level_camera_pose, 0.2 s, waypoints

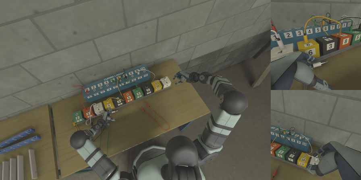R 218 839 498, -56 82 -14, -23 0 97, 15, tips 13 20 104, 12 59 106, 6 36 62, -8 34 55. L -247 1091 347, 63 73 25, 35 2 -94, 55, tips 13 6 105, 15 -86 105, 6 -37 62, -8 -34 55. Base. Camera 1915, -6 89 46, 100 6 0
R555710374444582486477500597015t500500500i500500500m500500500r500500500 L438773337563573525535502406055t500500500i500500500m500500500r500500500 B500500500

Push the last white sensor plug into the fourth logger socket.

R554710375444582486477501597015t500499500 L439775336563574524534500406045t500492500i497510500r500500499
